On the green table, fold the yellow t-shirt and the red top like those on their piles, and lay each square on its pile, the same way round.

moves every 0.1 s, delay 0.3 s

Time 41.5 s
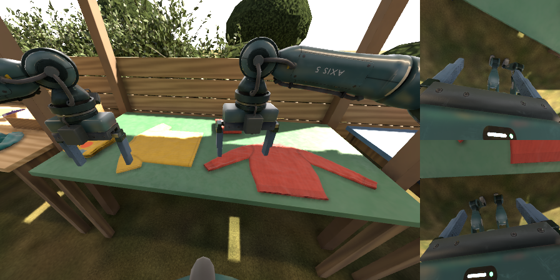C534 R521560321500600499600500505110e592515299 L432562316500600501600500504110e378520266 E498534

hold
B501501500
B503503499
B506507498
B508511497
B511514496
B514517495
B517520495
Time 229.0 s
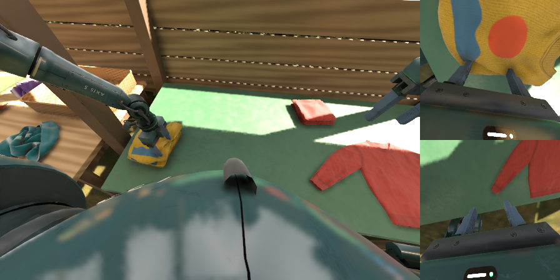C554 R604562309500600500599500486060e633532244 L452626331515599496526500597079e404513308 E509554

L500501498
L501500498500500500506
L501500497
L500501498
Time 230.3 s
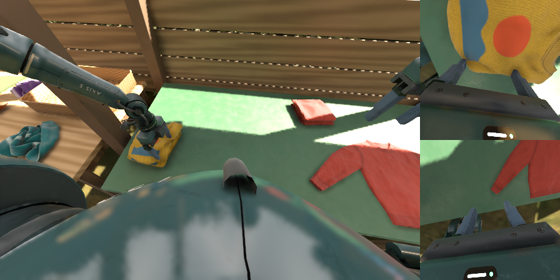C554 R604562309500600500599500486060e633532244 L452621330515599496526500597099e402510305 E509554

L500483500500507501500
L500483501501510501503
L499483501501513501500
L498482501501515501500
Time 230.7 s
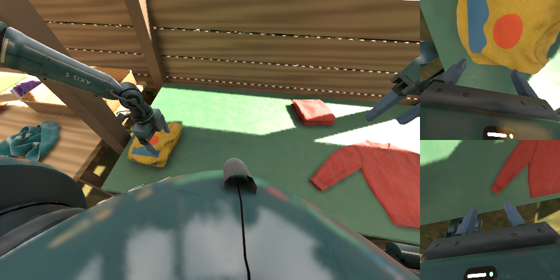C554 R604562309500600500599500486060e633532244 L452613330514599496529500596099e400506302 E509554

L498482501501515501500
L497482501502515501500
L496482502502516501500
L495482503502517501503
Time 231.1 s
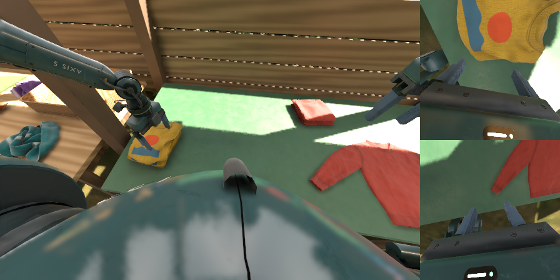C554 R604562309500600500599500486060e633532244 L451605330511599495551499586102e398503298 E509554

L495483503502517502500
L494484503501517502500
L493486503501517501500
L493487504502516501500
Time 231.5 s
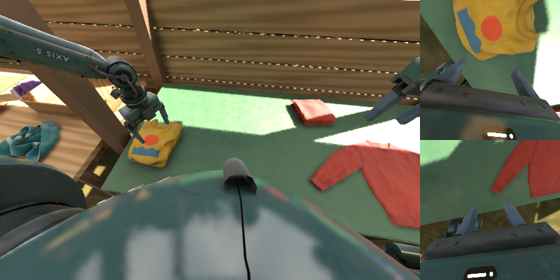C554 R604562309500600500599500486060e633532244 L449597331508600496568498573106e395501294 E509554

L492489504502515501500
L492491504501514501500
L492493504501513501500
L493494503501513502503
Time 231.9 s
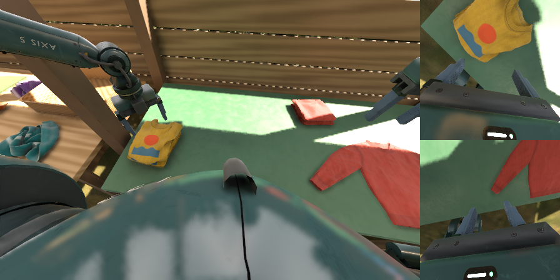C554 R604562309500600500599500486060e633532244 L446591332504600496585498553105e393501291 E509554

L493495503502512502500
L493496504502511501500
L493498503501510500500
L494498503501509501500
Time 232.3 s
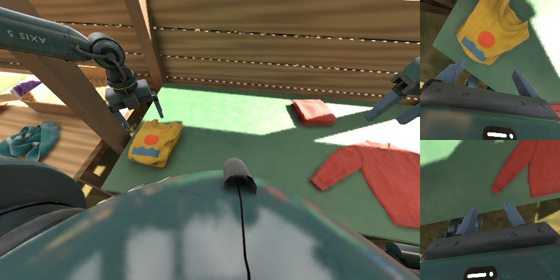C554 R604562309500600500599500486060e633532244 L443588334502600497594499535108e391501290 E509554

L494499503501508501500
L495499502501507501500
L496500501500504500500
L499500500500502500500
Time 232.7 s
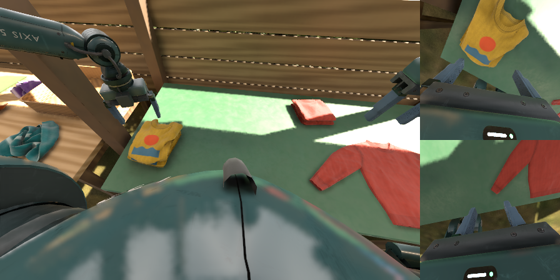C554 R604562309500600500599500486060e633532244 L440587335500600499598500519108e389501289 E509554

hold
hold
hold
B500499500
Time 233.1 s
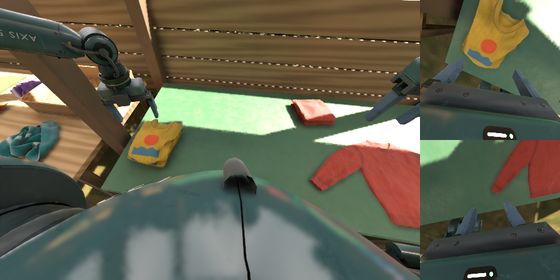C554 R604562309500600500599500486060e633532244 L439587336500600500599500515108e389502288 E509554

B500497500
B500495500
B500493500
B500491500
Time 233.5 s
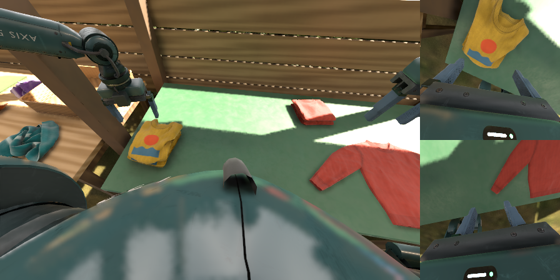C554 R604562309500600500599500486060e633532244 L439587336500600500599500515108e389502288 E509554

B500489500
B500487500
L500500500 B499485500
B499483500
